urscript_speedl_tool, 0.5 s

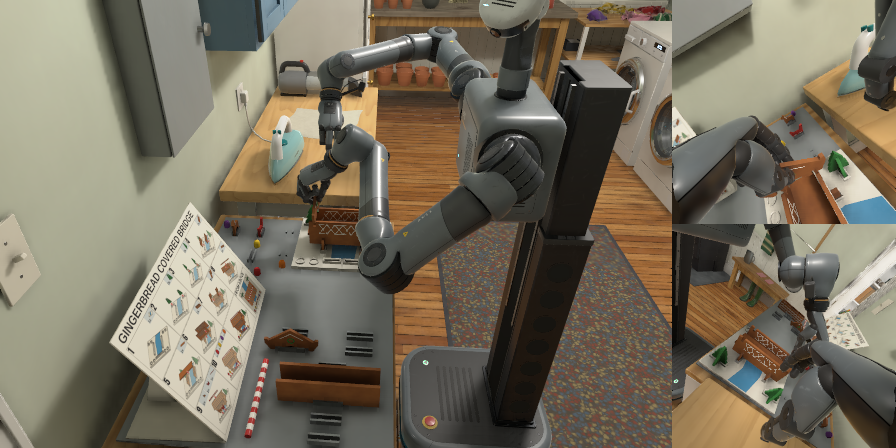R -9 630 1315, 0 100 0, -9 0 -100, 75, tips 17 1 124, 28 92 125, 6 93 125, -13 40 67. L -62 692 1144, 2 99 17, 100 0 -8, 2, tips 17 -37 123, 24 -56 125, 6 -56 124, -14 -42 56. Base. Camera 1638, 0 56 83, 100 1 0

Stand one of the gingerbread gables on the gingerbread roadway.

speedl(in_tool([0.000, 0.000, 0.000, 0.00, 0.00, 0.00]), a=5) # right
rq_move(57) # right
set_thumb([0.000, 0.000, 0.000]) # right
set_index([0.000, 0.000, 0.000]) # right
set_middle([0.000, 0.000, 0.000]) # right
set_ring([0.000, 0.000, 0.000]) # right
speedl(in_tool([-0.002, 0.000, 0.023, 0.01, -0.01, 0.00]), a=5) # left
rq_move(255) # left
set_thumb([0.000, 0.000, 0.000]) # left
set_index([0.000, 0.000, 0.000]) # left
set_middle([0.000, 0.000, 0.000]) # left
set_ring([0.000, 0.000, 0.000]) # left
set_base([0.000, 0.000, 0.000])
